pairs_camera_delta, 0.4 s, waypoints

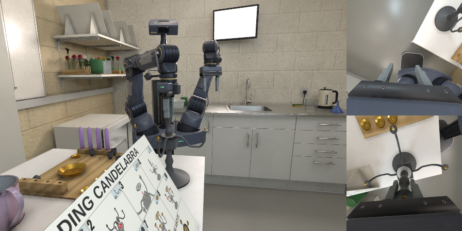R -18 -7 790, 1 98 20, 33 -19 92, 33. L 205 -143 1106, 4 100 9, -97 5 -22, 60. Base. Camera 1330, -1 -98 -20

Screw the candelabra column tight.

R: position x=-1 y=+0 z=+0 rotation rx=+0.1 ry=-0.8 rz=-0.1 grip=+11 | L: position x=+0 y=+0 z=+0 rotation rx=+0.0 ry=+0.0 rz=-0.1 | base forward=+0 left=+0 turn_left=+0.0
